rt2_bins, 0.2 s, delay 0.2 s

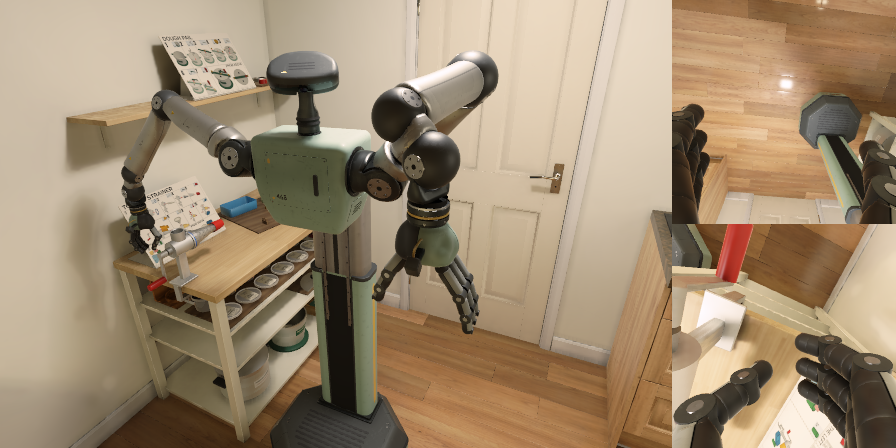R 112 -730 153, -1 -1 -100, 45 -89 0, 19, tips 0 -19 144, 23 18 147, 0 18 147, -23 18 147. L 499 462 487, 0 0 -100, 0 -100 0, 126, tips 0 76 145, 23 -74 147, 0 -74 147, -23 -74 147. Base. Camera 1040 607 886, -80 -43 -42, -46 89 -5

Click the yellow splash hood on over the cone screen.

0 128 127 127 128 128 128 216 128 128 128 128 128 128 128 128 128 128 128 128 128 127 129 128 128 128 0 128 128 128 128 128 128 128 128 128 128 128 128 108 112 108
